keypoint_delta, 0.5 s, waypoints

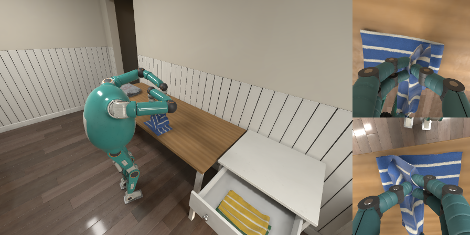R -183 701 1171, 2 100 -2, -63 3 77, 0, tips 0 -7 143, 12 8 146, -12 7 145. L -85 697 1263, 2 100 -2, 73 -3 -68, 0, tips 0 7 144, 12 -10 146, -12 -9 145. Base. Camera 1666, 2 52 85, 100 -5 0

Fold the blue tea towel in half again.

R473531536516496490512500486t500507497i500493497m500493497 L473531536512496486516500490t500491496i500508497m500508497 B500500500
